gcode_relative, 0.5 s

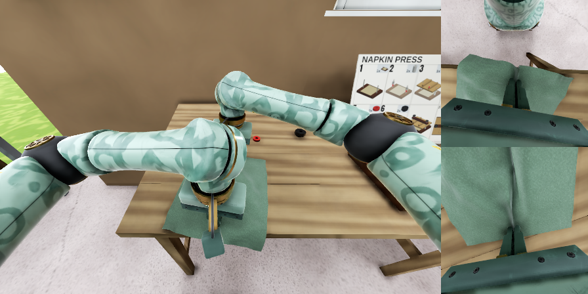R 590 -52 18, -1 0 -100, 25 97 0, 2. L 390 1 17, 0 0 -100, 24 97 0, 2. Base. Head -3 41. Camera 249 -4 358, 75 -4 -66, -5 -100 0

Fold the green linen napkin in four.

T1 G91 G1 X0.8 Y3.6 Z56.1 A0.7 B-0.1 C2.3 S3.6
T2 G91 G1 X-1.3 Y-0.4 Z56.8 A0.4 B0.1 C1.7 S3.4
